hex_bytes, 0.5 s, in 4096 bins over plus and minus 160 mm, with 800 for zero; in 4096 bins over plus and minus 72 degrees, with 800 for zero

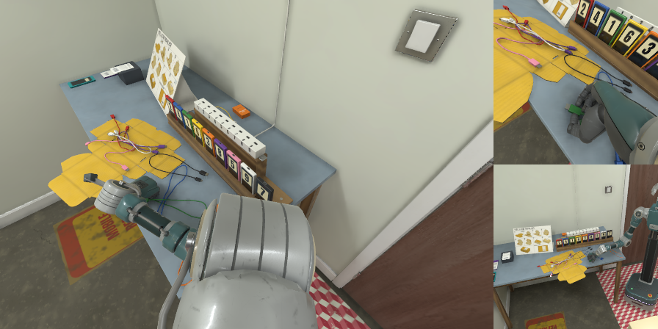R -369 675 455, -28 95 12, 40 0 92, 7, tips 17 31 107, 18 64 108, 6 43 74, -10 40 66, -22 39 60. Base. Head -85 48. Camera 1471, 0 74 67, 100 0 0

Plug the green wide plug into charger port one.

7308027CC800800800EAA8027F47FB800800800800800800800800800800800800800800800800800
